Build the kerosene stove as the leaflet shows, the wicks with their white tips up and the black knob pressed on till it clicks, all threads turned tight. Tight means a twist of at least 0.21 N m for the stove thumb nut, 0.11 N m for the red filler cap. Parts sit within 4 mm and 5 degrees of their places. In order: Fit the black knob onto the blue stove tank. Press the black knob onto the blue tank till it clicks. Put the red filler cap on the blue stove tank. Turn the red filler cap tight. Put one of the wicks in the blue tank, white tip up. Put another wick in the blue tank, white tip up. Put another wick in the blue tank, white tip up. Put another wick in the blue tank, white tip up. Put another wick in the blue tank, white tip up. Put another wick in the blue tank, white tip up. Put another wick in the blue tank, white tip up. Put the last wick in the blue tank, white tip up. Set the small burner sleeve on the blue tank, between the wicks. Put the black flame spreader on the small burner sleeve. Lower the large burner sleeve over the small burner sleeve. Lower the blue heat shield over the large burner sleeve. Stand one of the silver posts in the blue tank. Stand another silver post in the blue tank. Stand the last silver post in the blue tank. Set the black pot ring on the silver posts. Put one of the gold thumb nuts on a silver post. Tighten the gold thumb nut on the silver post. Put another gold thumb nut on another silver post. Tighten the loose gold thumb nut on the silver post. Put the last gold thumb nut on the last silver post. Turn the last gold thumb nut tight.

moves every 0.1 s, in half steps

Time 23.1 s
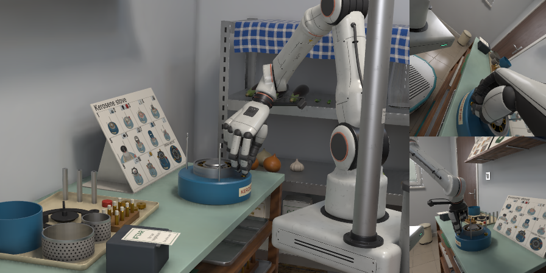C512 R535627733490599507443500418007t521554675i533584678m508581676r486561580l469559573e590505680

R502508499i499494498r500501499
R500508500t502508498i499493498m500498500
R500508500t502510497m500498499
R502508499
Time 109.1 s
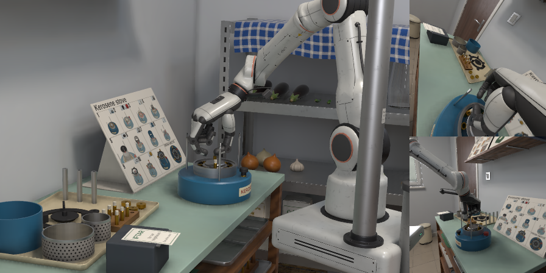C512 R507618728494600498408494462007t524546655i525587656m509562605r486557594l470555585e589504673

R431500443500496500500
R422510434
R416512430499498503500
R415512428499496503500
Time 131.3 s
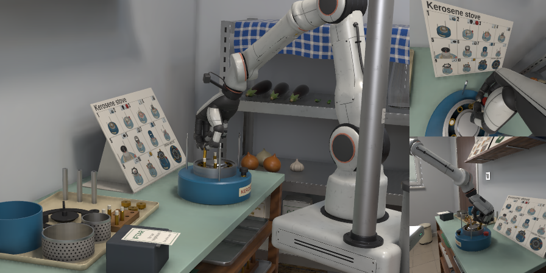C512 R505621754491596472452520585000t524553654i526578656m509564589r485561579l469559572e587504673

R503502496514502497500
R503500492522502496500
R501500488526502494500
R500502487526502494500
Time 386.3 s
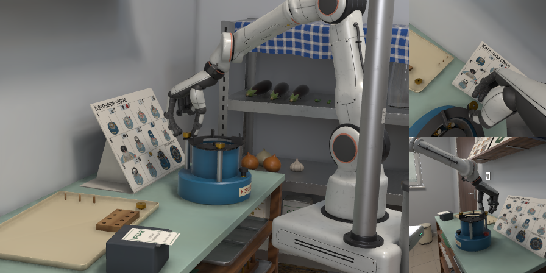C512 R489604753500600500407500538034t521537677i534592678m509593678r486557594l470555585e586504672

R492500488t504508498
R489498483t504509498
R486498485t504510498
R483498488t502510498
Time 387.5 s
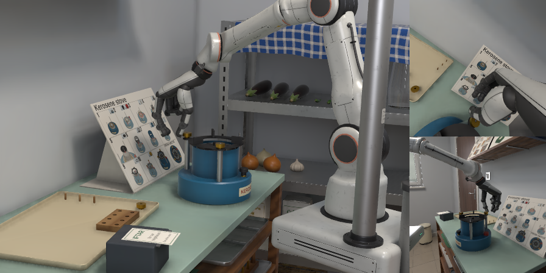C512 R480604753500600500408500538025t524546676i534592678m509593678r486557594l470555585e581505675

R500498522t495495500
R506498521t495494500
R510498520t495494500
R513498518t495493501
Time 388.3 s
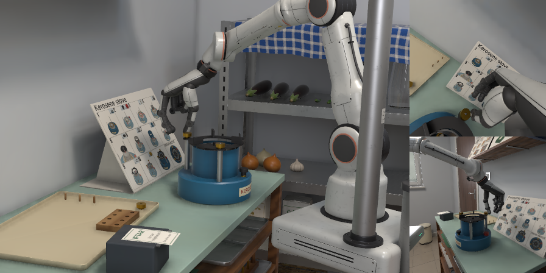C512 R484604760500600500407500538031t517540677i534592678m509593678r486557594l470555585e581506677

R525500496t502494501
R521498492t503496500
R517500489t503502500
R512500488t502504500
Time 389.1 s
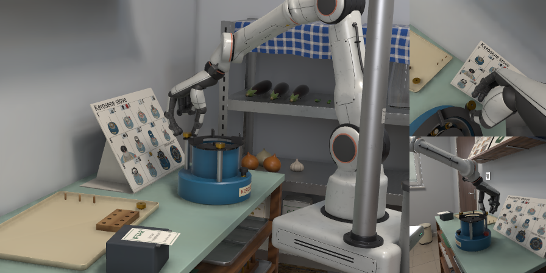C512 R489604755500600500407500538033t519538677i534592678m509593678r486557594l470555585e585504673

R494498479t505504499
R490498480t506505499
R487498482t506507499
R486498485t505509499
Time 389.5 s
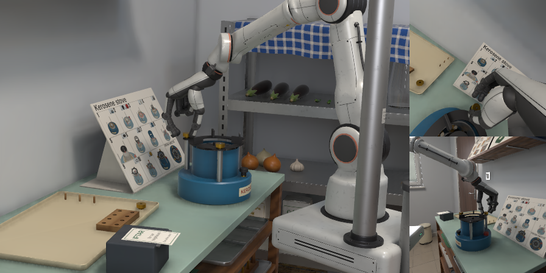C512 R487604751500600500407500538034t523537677i534592678m509593678r486557594l470555585e586504671

R483498488
R484498495t501508499
R484498499t499507499
R486498503t497504499
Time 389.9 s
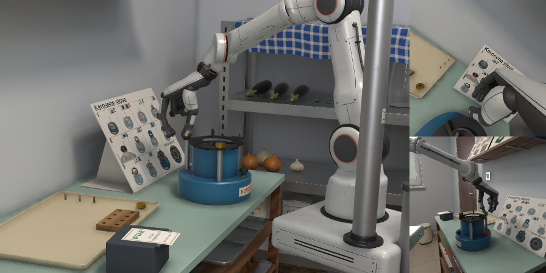C512 R483604750500600500407500538026t525546676i534592678m509593678r486557594l470555585e584504672

R486498507t497501499
R487498513t497499500
R488498517t496498500
R494498519t495497500
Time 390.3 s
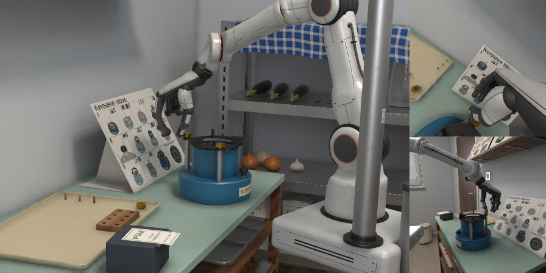C512 R480604752500600500408500538026t525545676i534592678m509593678r486557594l470555585e582505674

R497498521t494497500
R502498521
R508498521t494495501
R512498519
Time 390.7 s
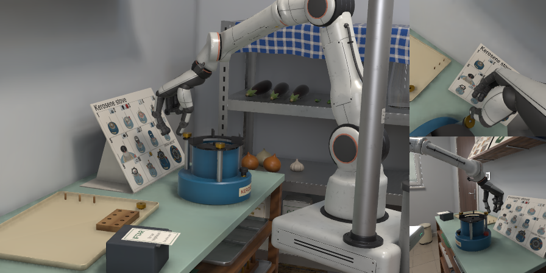C512 R480604757500600500408500538026t521545676i534592678m509593678r486557594l470555585e580506677

R517498516t495493501
R520500513
R522500509t498492501
R524500504
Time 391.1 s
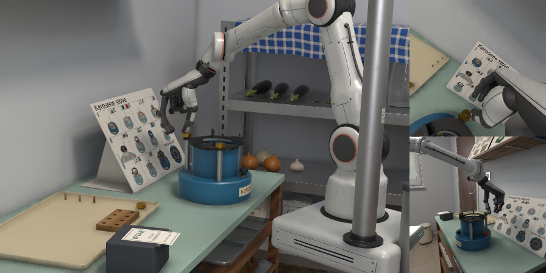C512 R484604759500600500407500538031t517540676i534592678m509593678r486557594l470555585e581506678

R526500498t501494502
R522498496t502497501
R519498493t503499501
R514498488t503501500
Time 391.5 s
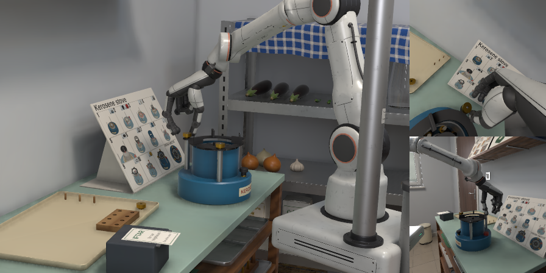C512 R488604759500600500408500538035t519536677i534592678m509593678r486557594l470555585e583505676

R511496486t503503500
R509498482t502504499
R505500482t502504499
R501498479t503503499
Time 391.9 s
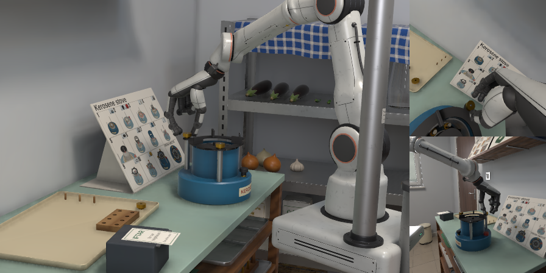C512 R489604755500600500407500538032t518539677i534592678m509593678r486557594l470555585e585504673

R497498477t504503500
R496498482t505504500
R496498491t506505499
Rt506507499
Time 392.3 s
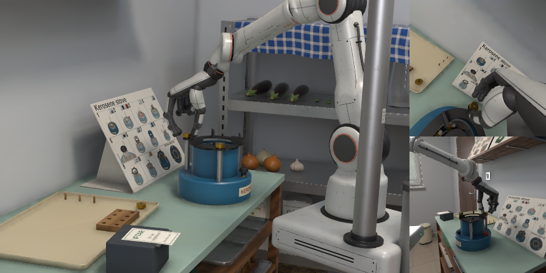C512 R489604753500600500407500538035t520537677i534592678m509593678r486557594l470555585e586504672

Rt505508499
Rt504509499
Rt503509498
Rt503510498
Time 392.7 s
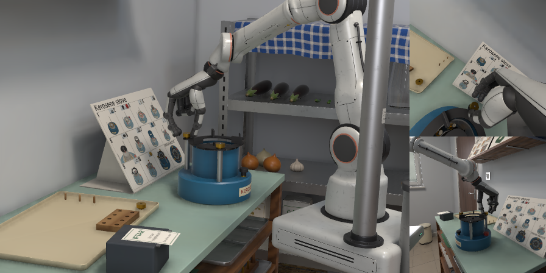C512 R489604752500600500407500538034t522537677i534592678m509593678r486557594l470555585e586504672

Rt503510498
Rt503511498
R496498496t502511497
R491498491t502512497
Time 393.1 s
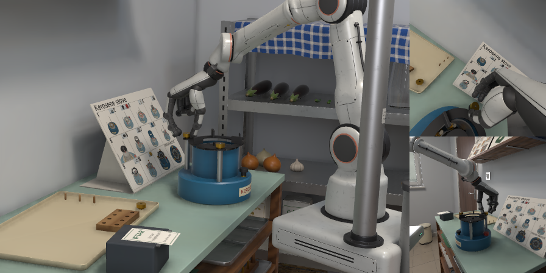C512 R489604752500600500407500538033t522538677i534592678m509593678r486557594l470555585e586504671

R485498487t502512497
R483496488t501512497
R483496493t500512498
R483496497
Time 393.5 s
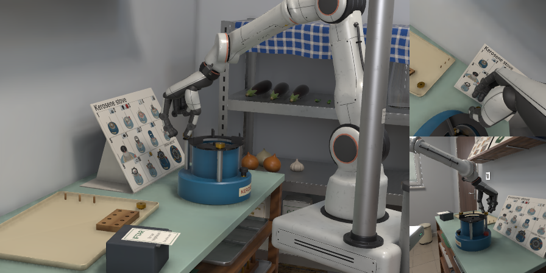C512 R485604749500600500408500538025t525546676i534592678m509593678r486557594l470555585e585504671

R483498502t497506499
R484498508
R486498512t496499500
R487498513t497497501
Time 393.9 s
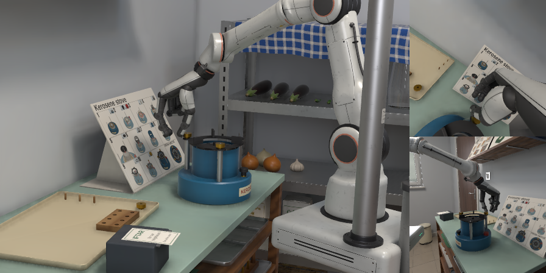C512 R481604751500600500407500538022t523549675i534592678m509593678r486557594l470555585e583505673

R490498516t497495501
R495500518t497494501
R499498521t496494501
R504498521t496493501
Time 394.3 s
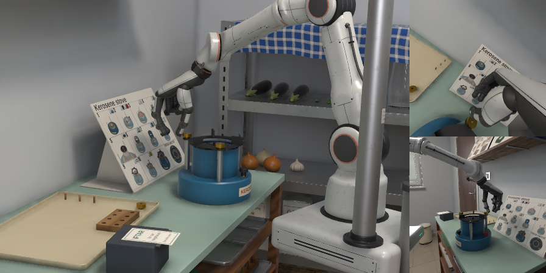C512 R480604755500600500408500538026t522545676i534592678m509593678r486557594l470555585e580506676

R510498520t496494501
R513498518t496493501
R518500513t496492501
R521500512
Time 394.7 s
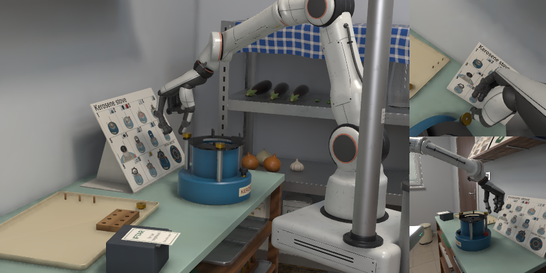C512 R482604759500600500408500538027t519544676i534592678m509593678r486557594l470555585e580506678

R523500506t498491501
R525500501t500492501
R525500496t501493501
R523498493t502494501
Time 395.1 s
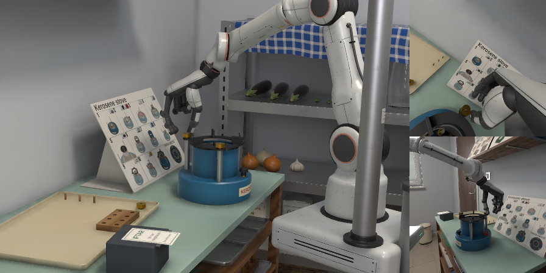C512 R487604759500600500407500538035t518536677i534592678m509593678r486557594l470555585e582506677

R517498489t503498501
R512500488t502503500
R511498486t502505500
R509498482t503506499
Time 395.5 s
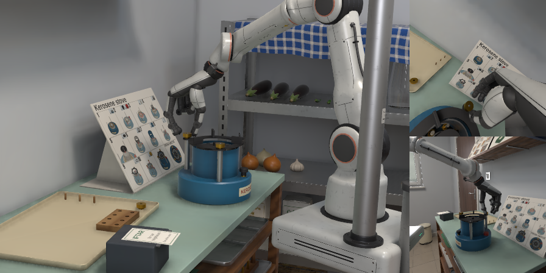C512 R489604757500600500407500538034t519538677i534592678m509593678r486557594l470555585e584505674

R504498480t503505499
R498498479t503505499
R494498479t504505500
R491498478
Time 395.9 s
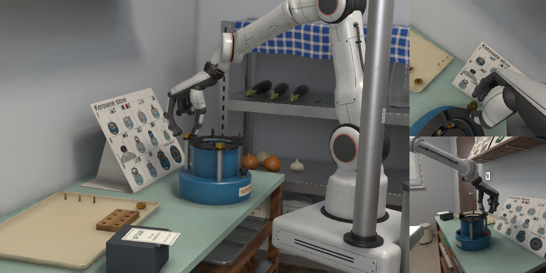C512 R489604753500600500407500538034t518537677i534592678m509593678r486557594l470555585e586504672

R488498481t507507499
R485498483t508509499
R482498487t507510498
R483498493t504511498
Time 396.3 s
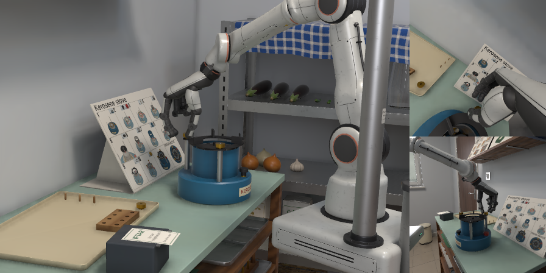C512 R486604749500600500407500538030t526542677i534592678m509593678r486557594l470555585e585504671

R484498499t500507498
R484498504
R486498507t497498500
R487498511t496495501
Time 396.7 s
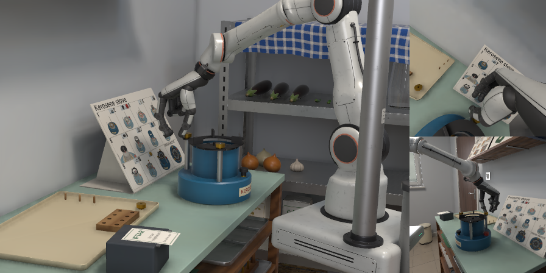C512 R482604750500600500407500538026t525546676i534592678m509593678r486557594l470555585e583505673

R489498514t495494501
R491498518t495495501
R496500520t494497501
R501500524t492499500
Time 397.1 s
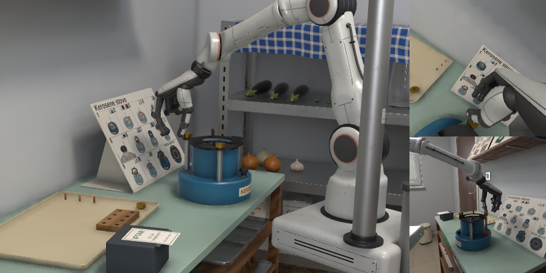C512 R479604753500600499408501539035t529537678i534592678m509593678r486557594l470555585e581506675

R506500526t489502499
R512500528t487504499
R516500523t488503499
R519498515t491502499
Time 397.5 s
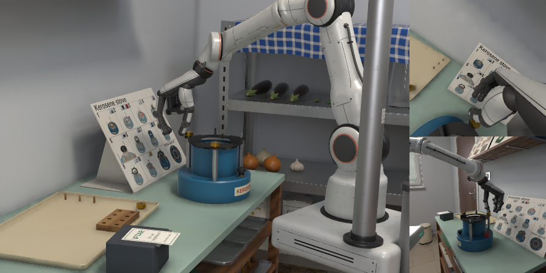C512 R481604757500600499408500539029t524542677i534592678m509593678r486557594l470555585e580506677

R522498513
R526498512t489498499
R529498508t489495500
R529498504t490492501
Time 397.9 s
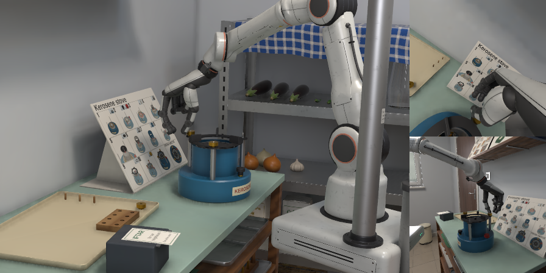C512 R485604759500600500408500539021t520550674i534592678m509593678r486557594l470555585e582506677

R526500498t491488502
R523502493t492486502
R521502492t492485502
R517502489t493484502
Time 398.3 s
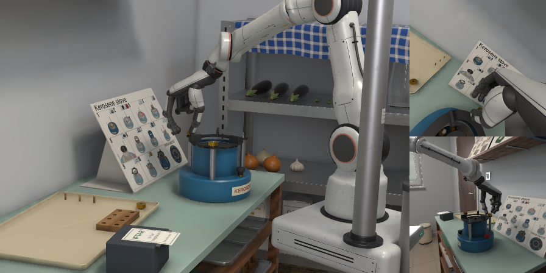C512 R489604757500600500408500538034t515538676i534592678m509593678r486557594l470555585e584505675

R510502484
R503498479t505502500
R505498479t507507500
R513498482t507507500
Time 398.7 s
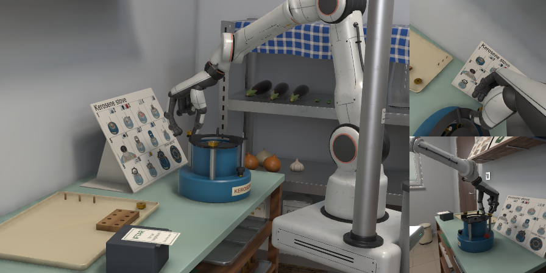C512 R490604753500600500408500538033t519538677i534592678m509593678r486557594l470555585e586504672

R516498488
R510498493
hold
hold
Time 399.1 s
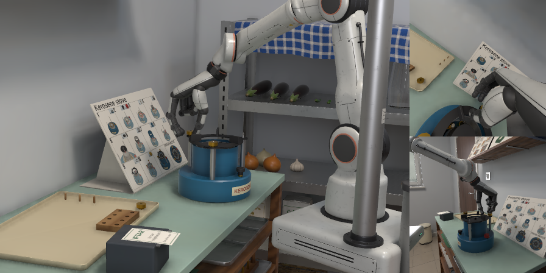C512 R491604752500600500408500538031t521540677i534592678m509593678r486557594l470555585e587504670

R502500499t500506500i500494500m500494500
R502502499500502500500t500510500m500490500
R502502499500514500500t500505500i500493500m500495500
R504500498500526500500t500505500i500494500m500495500
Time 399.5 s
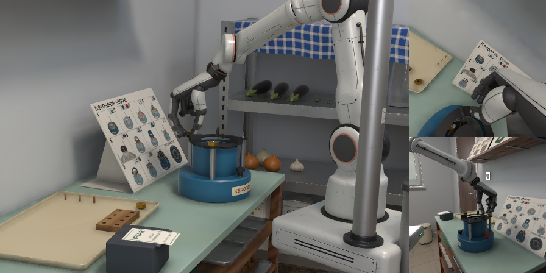C512 R491604752500600500410500545016t521548677i534585679m509585678r486557594l470555585e587503670

R504500498500534500500t501504499i499497499m500498499r500500499l501501499
R502500499499536498500t502511497i499494498m500494498r500500497l501501497
R502500499501538497500t501501500i500499500m500499500r499500500l501500500
R502500499502538499500r500500501l500500501
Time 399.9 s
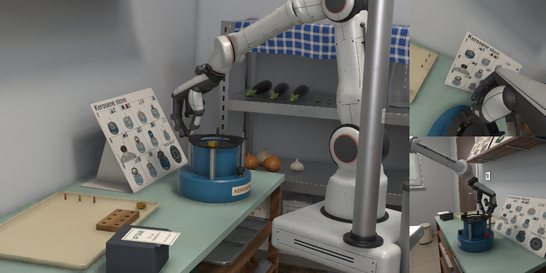C512 R491604752500600499426501568006t522554676i534581678m509582678r486557593l470555584e589503667

R502498499502538499500
R504500500502540499500
R505500502502542499500t500498501
R508500503501544497500
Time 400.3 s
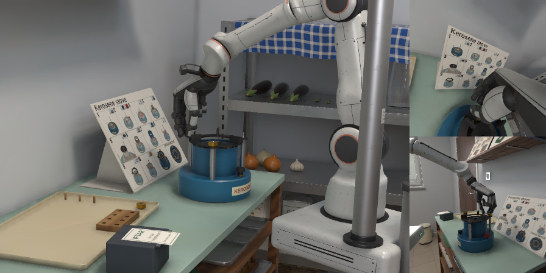C512 R490604751499600499450500586012t521550677i534582678m509585679r486557594l470556585e588503665

R508502503501548497500m500497499
R508502503501548497500m499496499
R510502502501538497500t500501500m499496499
R510502502501526497500t500501499m499499500
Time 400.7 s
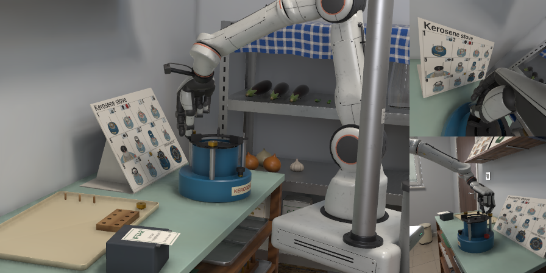C512 R490604752499600501477499597008t521550677i534582678m509578676r486557594l470556585e585503666

R508504503498520496500
R505504502498518496500m499504502
R504506500499518498500m499506502
R504506500499518498500m500507503
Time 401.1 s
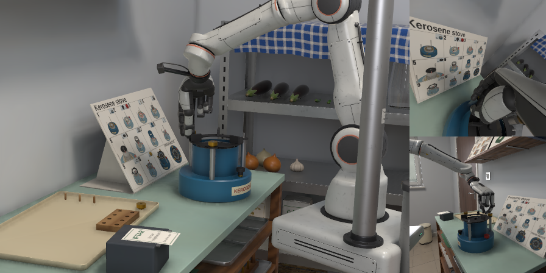C512 R491604752499600501491499600007t521551676i534582678m508577676r486557594l470556585e582504667

R504506500497516499500m500508503
R504506500497516499500m501508504
R504506500497518499500m501509504
R504506500497518499500m501509504
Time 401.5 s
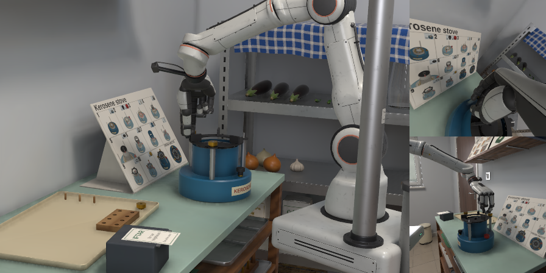C512 R490603752499600501504499600008t521551676i534582678m509579677r486557594l470556585e579505668

R504506500497516499500m500509503
R504506500497514499500m500509503
R504506500497510499500m500509503
hold
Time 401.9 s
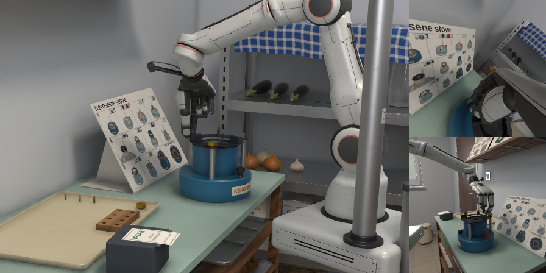C512 R490603752499600501513499599009t521551676i534582678m509581677r486557594l470556585e577505669

Rm500509504
hold
R503498501500500500500
hold
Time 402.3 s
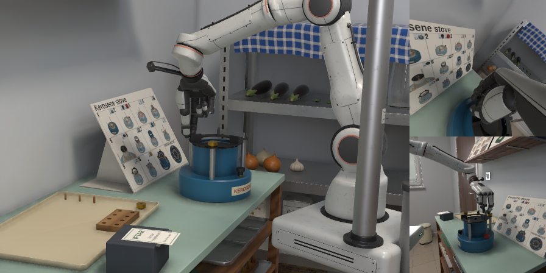C512 R490603751499600502513498599010t521551676i534582678m508583679r486557594l470556585e577505669

hold
Rm501507502
R503498501500500500500
Rm501506502
Rm501505501
Rm501504501
Rt500498500i500502500m501506501
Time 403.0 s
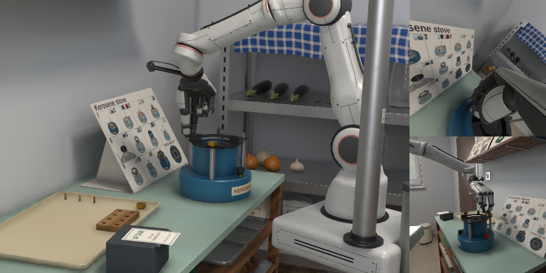C512 R491603752499600502514498599011t521551676i534582678m509585679r486557594l470556585e577505668

R503504501497494499500t500492501i500508500m500512501
R504510503496488500500t500490501i500510500m500516501
R504510504497462499500t500492500m500517501
R504508503497434499500m501518503
